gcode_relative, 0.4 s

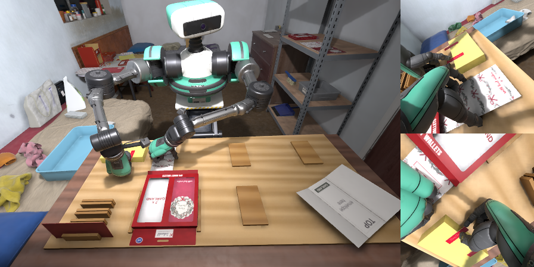R 509 -273 44, -83 -21 -52, 53 0 -85, 4, tips 15 33 124, 16 61 124, 6 43 74, -10 40 65, -21 39 59. L 482 -144 28, -21 -2 -98, 1 100 -2, 58, tips 15 3 125, 15 -94 126, 6 -44 67, -10 -42 59, -22 -41 54. Base. Camera 1010 29 542, -80 -3 -60, 0 100 -5

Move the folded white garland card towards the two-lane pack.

T1 G91 G1 X-0.9 Y-0.3 Z-0.1 A0.0 B0.0 C0.0 S11.5
T1 M100 (thumb) -0.8 -5.3 1.4
T1 M100 (index) -1.0 3.6 1.8
T1 M100 (ring) 0.1 -0.1 1.6
T2 G91 G1 X5.7 Y0.3 Z-1.2 A-0.1 B0.2 C0.0 S42.4
